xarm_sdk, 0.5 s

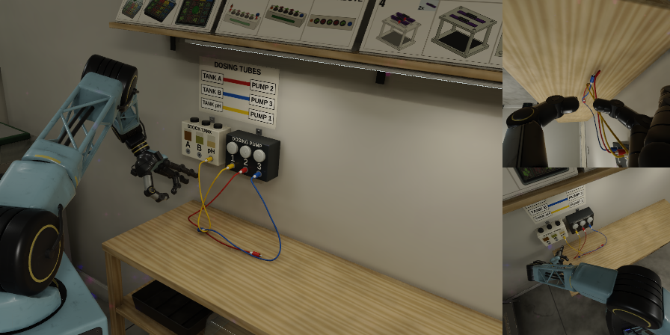R 641 559 949, 31 -53 -78, 91 40 10, 22, tips 0 -24 158, 30 124 157, 0 21 160, -30 124 157. Base. Camera -17 -726 1632, 57 73 -37, 80 -60 5
arm.set_servo_cartesian([640.8, 559.0, 949.2, 173.0, 37.8, 109.1])
arm.set_gripper_position(122)
arm.move_thumb(0.0, -23.8, 157.9)
arm.move_index(30.3, 124.4, 157.1)
arm.move_middle(0.0, 21.4, 160.1)
arm.move_ring(-30.3, 124.0, 157.2)
base.move(0.0, 0.0, 0.0)

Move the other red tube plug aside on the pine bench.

arm.set_servo_cartesian([657.4, 550.0, 863.1, 171.9, 37.3, 107.0])
arm.set_gripper_position(121)
arm.move_thumb(0.0, -23.7, 158.0)
arm.move_index(30.3, 123.7, 157.9)
arm.move_middle(0.0, 21.3, 160.2)
arm.move_ring(-30.3, 123.6, 157.7)
base.move(0.1, 0.0, 0.0)
